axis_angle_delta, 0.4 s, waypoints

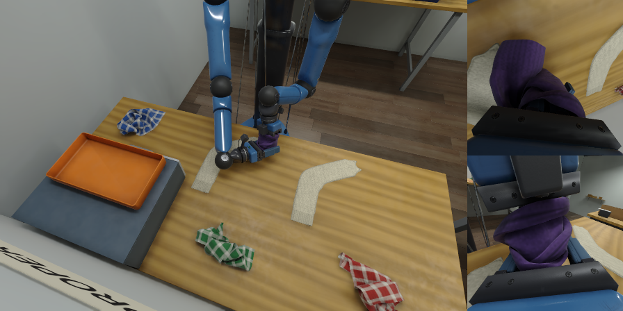R 421 138 67, -67 74 -10, 66 64 38, 70. L 432 129 69, 35 19 -92, 44 83 34, 11. Base. Camera 1004 201 885, -50 -21 -84, -33 94 -4

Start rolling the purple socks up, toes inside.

right position: 0.0 0.0 0.0; rotation: -0.38 0.72 -0.58 0.1; gripper: 7.0
left position: -0.4 -0.2 1.0; gripper: 1.9
base: 0.0 0.0 0.0
